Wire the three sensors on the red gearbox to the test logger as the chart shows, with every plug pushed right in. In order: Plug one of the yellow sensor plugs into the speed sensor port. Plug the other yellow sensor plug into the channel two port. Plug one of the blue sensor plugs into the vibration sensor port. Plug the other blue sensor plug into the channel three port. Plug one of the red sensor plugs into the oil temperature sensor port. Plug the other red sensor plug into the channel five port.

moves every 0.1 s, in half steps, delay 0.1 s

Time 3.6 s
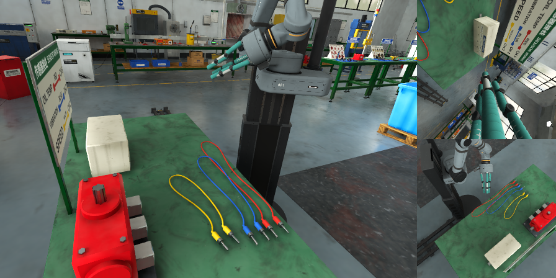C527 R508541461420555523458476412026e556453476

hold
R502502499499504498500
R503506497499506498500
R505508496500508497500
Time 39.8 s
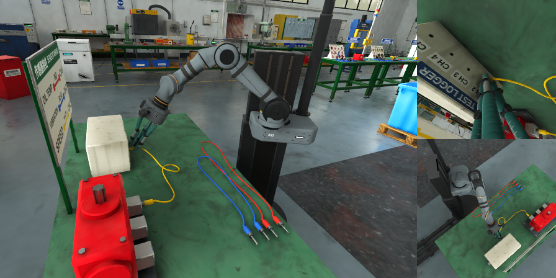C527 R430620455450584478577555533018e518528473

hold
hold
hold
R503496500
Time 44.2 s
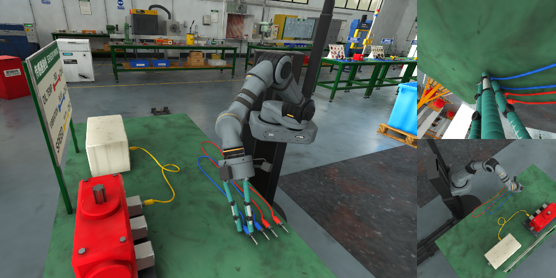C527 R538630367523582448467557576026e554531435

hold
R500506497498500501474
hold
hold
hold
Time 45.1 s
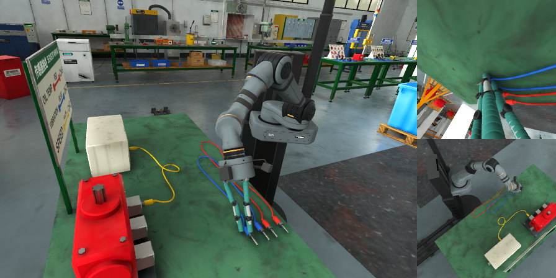C527 R538631367523582448467557575017e554531435

R497488500
R493472498500502500500
R483458498503512500500
R473450499507522502500
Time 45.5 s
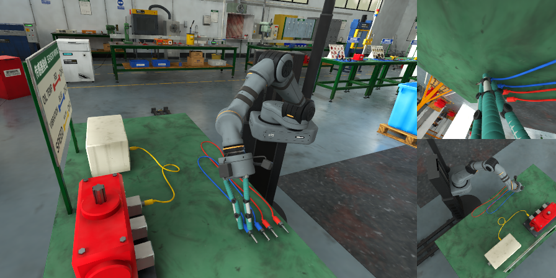C527 R536626367520583448469556577017e555528437

R466456499511534504500
R461466496513542503500
R453474496513546503500
R446480497513550503500
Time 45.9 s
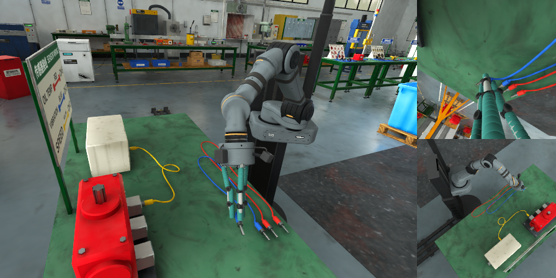C527 R528618366504588452493548587017e560523438

R443484497508552501500
R443488497507552499500
R440492499504552499500
R440494499503550500500
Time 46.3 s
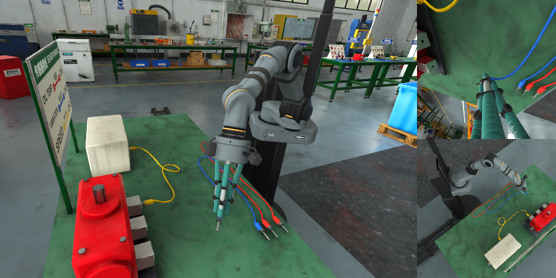C527 R515615366488591460528542586017e560523436

R445494498498550501500
R445494498495552504500
R443498500494552505500
R445500498492552506500
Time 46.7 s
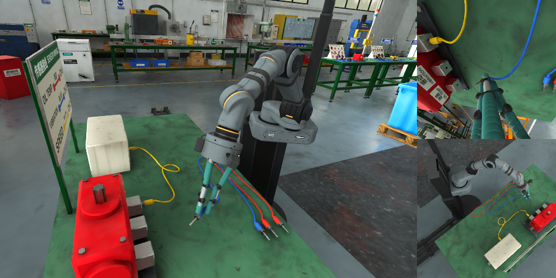C527 R502614366472590466557544569017e559527433

R446504497492552509500
R448510496492548512500
R451516493492544512500
R457520491493536511500
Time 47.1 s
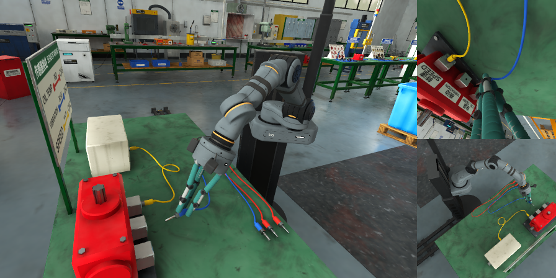C527 R491616365455586474575552542017e559535427

R465524492498522507500
R477524493
R486516496
hold
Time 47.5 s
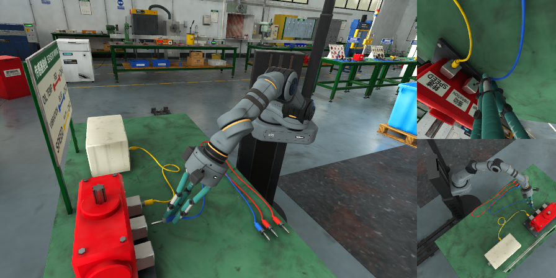C527 R485621363451584478577554534017e556541424

hold
hold
hold
hold
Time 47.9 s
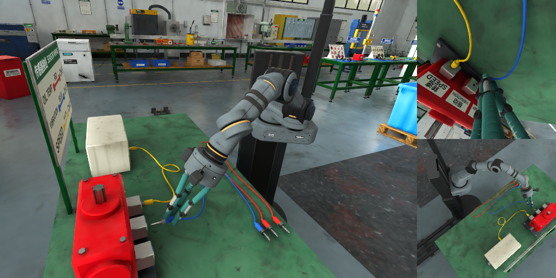C527 R485621363450584478577554534017e556541424

hold
hold
hold
hold
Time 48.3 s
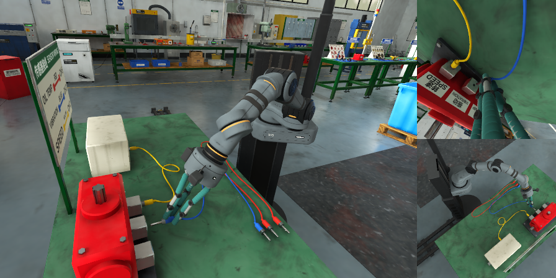C527 R485621363451584478577554534017e556541424

hold
R500498500498500504500
R497498500497500505500
R495498497497500505500
R490498498
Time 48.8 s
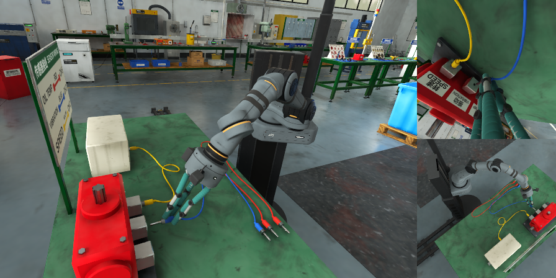C527 R484620363448582477575557533017e557541424

R489500496
R491500495
R491500495
R491500495502500499500
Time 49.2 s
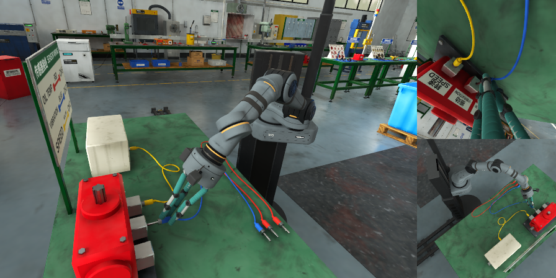C527 R482620362448582477575557533017e555542423

R488500494
R489500496500498497500
R492500496501500494500
R492498496502500496500
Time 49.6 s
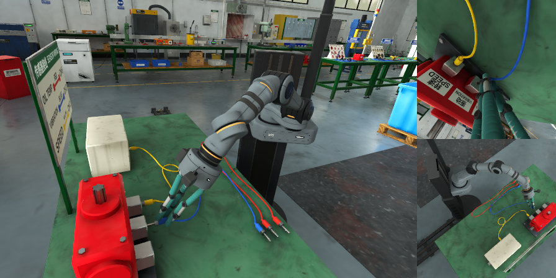C527 R480620361450583477576555534017e552543422

hold
hold
R500500500500500500500
hold
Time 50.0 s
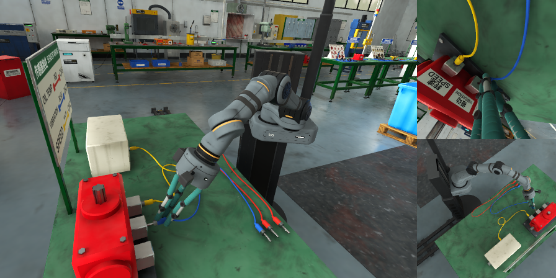C527 R480620361451584478577554534017e551543422

hold
hold
hold
hold
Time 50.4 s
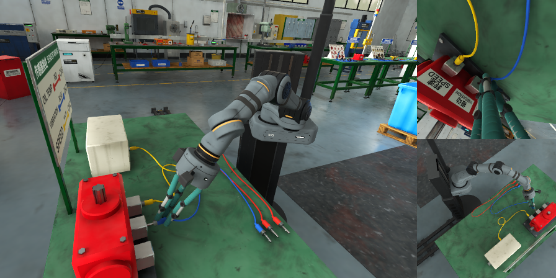C527 R480620361451584478577554534017e551543422

hold
R499500498
R496500498
R493502498
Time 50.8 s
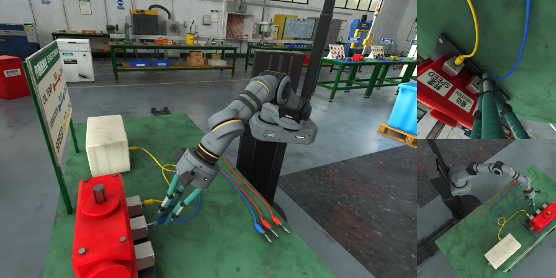C527 R480620361451584479577554534017e551543422

R490502498499498498500
R488502494
R485502494502500499500
R485502494
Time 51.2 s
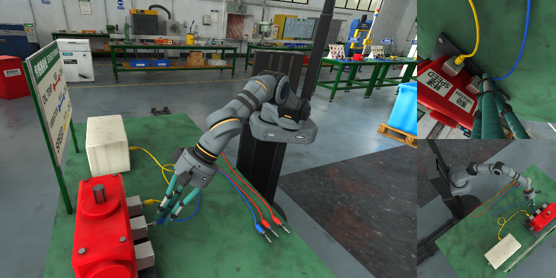C527 R479620361452585478578553535017e549544421

R485502494
R481500492
R478500492
R474500490
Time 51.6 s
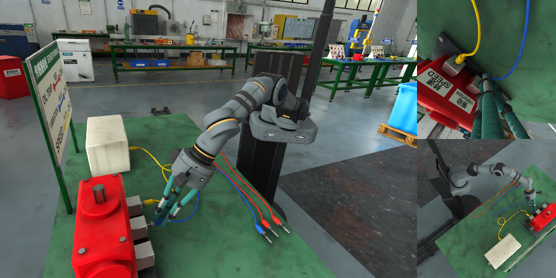C527 R478620360453586480578551535017e547545420

R471500490
R470500488
R471500490
R482500494
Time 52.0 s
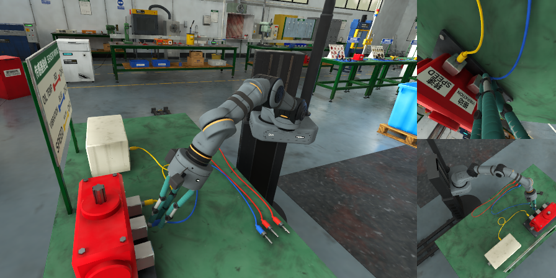C527 R475620359453586480578551535018e545546420

R490500498
R494500499
R498500501
R503500503
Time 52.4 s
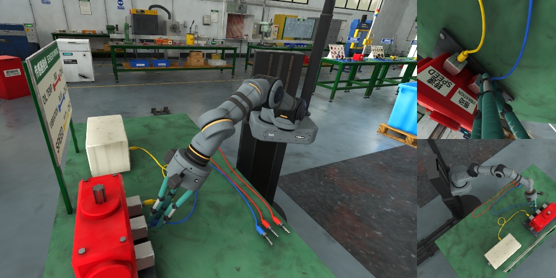C527 R475620359453586479578552535017e546546420

hold
R503500503
hold
hold
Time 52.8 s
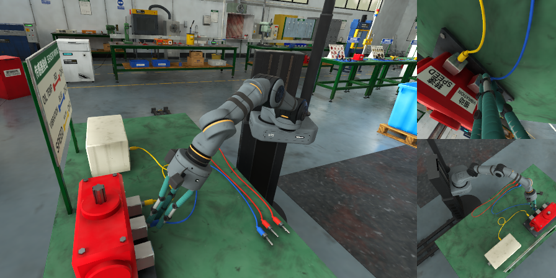C527 R475620359452585478577553535017e547546421

hold
hold
hold
hold
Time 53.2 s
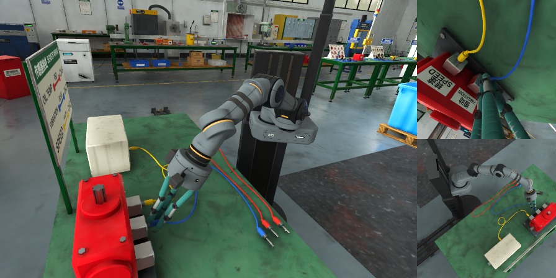C527 R475620359452585478577553535017e547546421

hold
hold
hold
R504500502500502500510
R504500502500502500508
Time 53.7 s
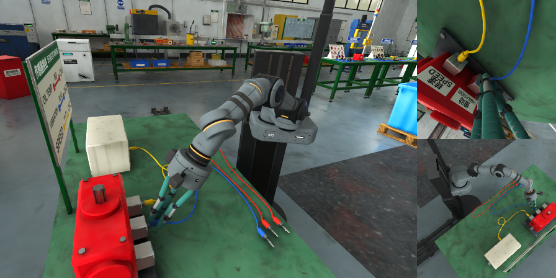C527 R475620359452585478577553535018e547546421

R504500502502500499500
hold
R500498500
R505490503
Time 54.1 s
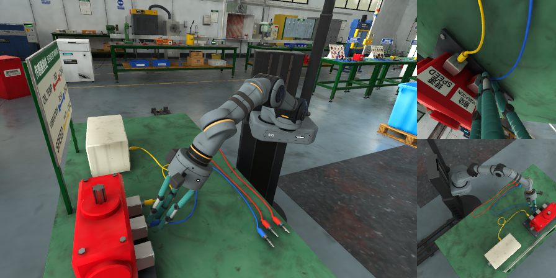C527 R476620359452585479578552535025e547545420

R515478506
R533464512500492500500
R547460516500480500500
R556464519500466500500
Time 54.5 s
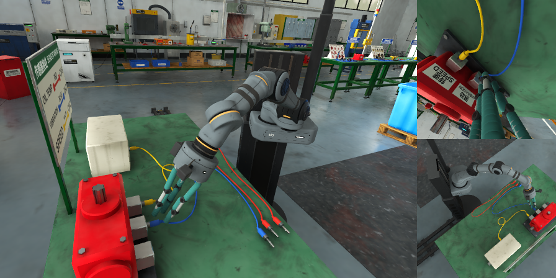C527 R482613362454585475575553541026e553537425

R560474521500456500500
R565484520500452500500
R568492520500450500500
R570498520502448499500
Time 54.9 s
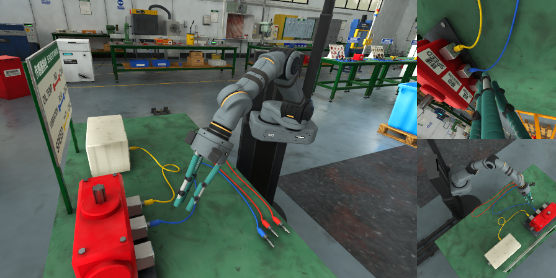C527 R496609366464584459555554563025e560524436

R569500522502448499500
R569504519500446497500
R572506519500446497500
R572504519499446498500
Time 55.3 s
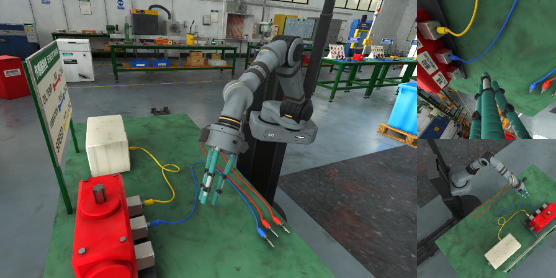C527 R512609370482584448526555580026e562518443

R572504519499446498500
R572506516500446497500
R573510513500446497500
R571512512499448496500
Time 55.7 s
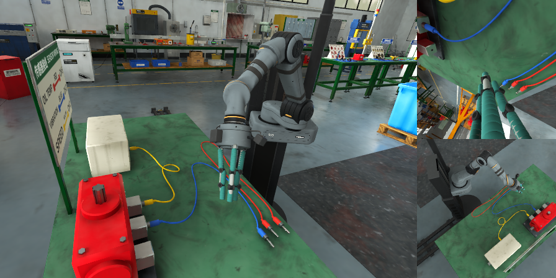C527 R527610374503583444493556583025e563516447

R572516509499448496500
R565524501499452498500
R555532495500462497500
R538532490500478497500
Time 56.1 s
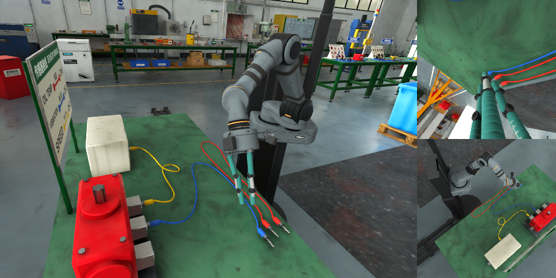C527 R541615375523582448466557575026e560518444

R520528487
R508516491500498500500
hold
R500500500
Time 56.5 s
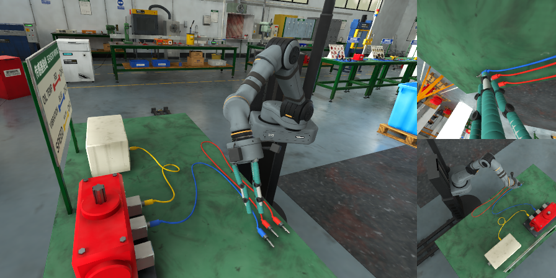C527 R544619373525582449464557574026e560521442

hold
R502502499
R503508495
R506516488
R509530480
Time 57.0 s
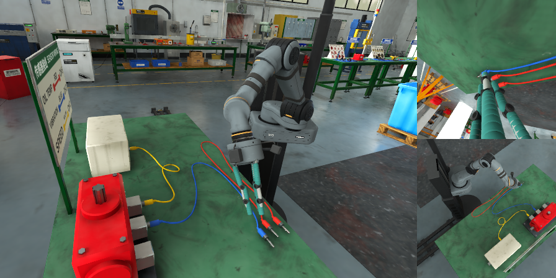C527 R545620372525582449464557574026e559522440

R513538474499502498500
R513540474
R512534477
R510524484
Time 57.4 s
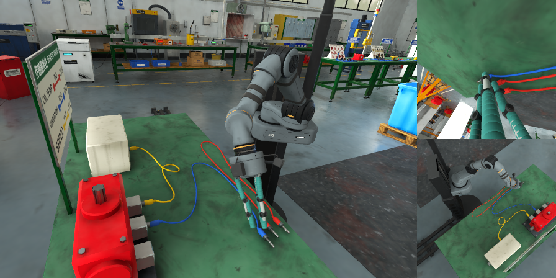C527 R547629367525582449465557574025e558527435

R505516491
hold
R499502498
hold
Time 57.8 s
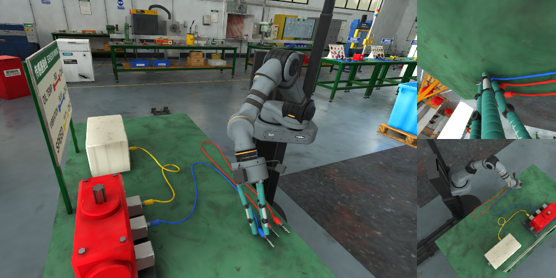C527 R548630366525582448465557574026e558528434

hold
hold
hold
hold
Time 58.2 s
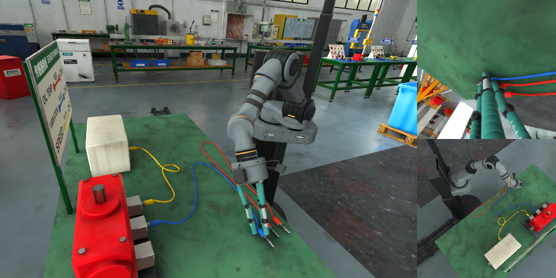C527 R548630366525582449465557574026e558528434

R499502498500500500474
R499504498
hold
hold
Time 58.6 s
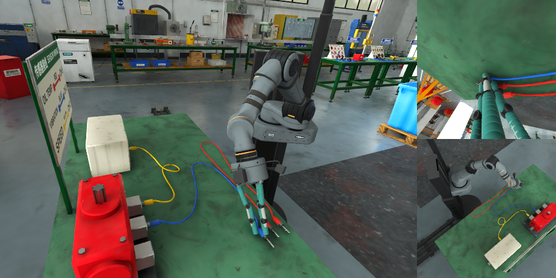C527 R548631365525582449465557574019e558529434

hold
hold
hold
hold
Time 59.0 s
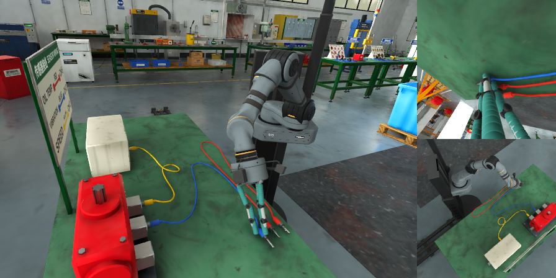C527 R548631365525582448465557574017e558529434

hold
hold
hold
hold
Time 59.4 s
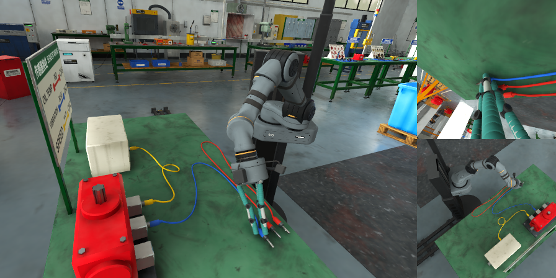C527 R548631365525582448465558574017e558529434

hold
hold
hold
hold
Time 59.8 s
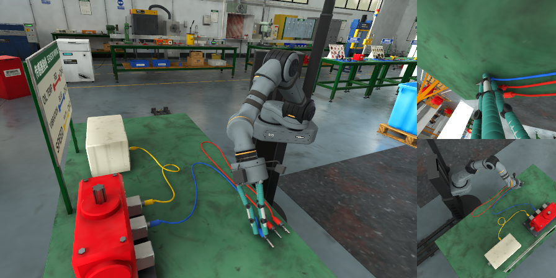C527 R548631365525582448465558574017e558529434

hold
hold
hold
hold
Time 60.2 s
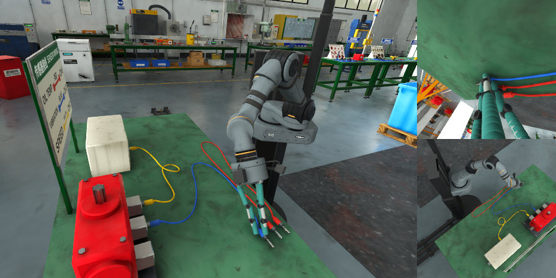C527 R548631365525582448465558574017e558529434

hold
R498486501
R494470505501502502500
R483448517500508500500
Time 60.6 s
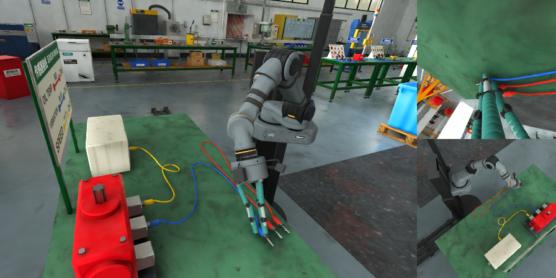C527 R547628366524582448465557574017e559527435

R466438535500516500500
R444448561500526500500
R426466580502536499500
R417482588502540499500
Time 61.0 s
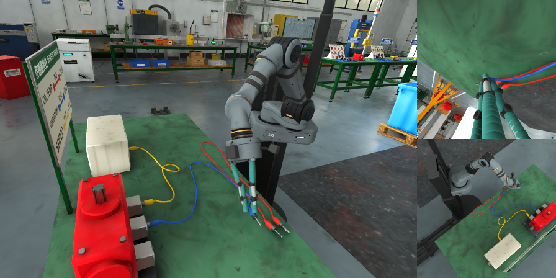C527 R536617378514582444480557579017e561518447

R413492590502538499500
R413498593502538499500
R413498593503540500500
R412498594503540500500
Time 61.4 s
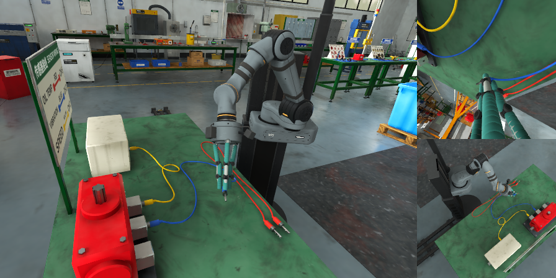C527 R516615398497582443505557582017e558515457

R413496593503538500500
R412498592501540502500
R412498592501540502500
R413496593502540499500
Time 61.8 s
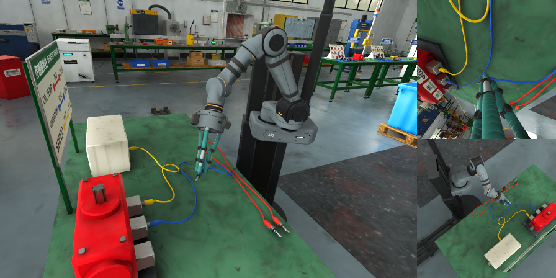C527 R497615418481582447529557577017e554514465

R412496592502540499500
R412496592501540502500
R410496593501540502500
R413496593501540502500
